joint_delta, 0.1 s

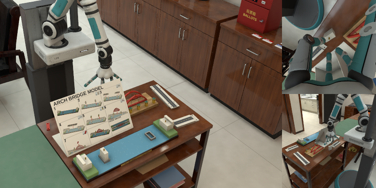R joints -26 23 136 -1 21 41, 378 157 127, 0 -1 -100, 97 -24 0, 41, tips 0 -29 147, 113 -37 129, 17 23 147, -17 23 146, -112 -36 130. Torso joints 767. Base. Camera 1851 -708 1310, -64 50 -58, 58 81 5

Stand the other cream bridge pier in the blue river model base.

R503540495514460484501i500500500m500500499r499500499l501500500 B500500500
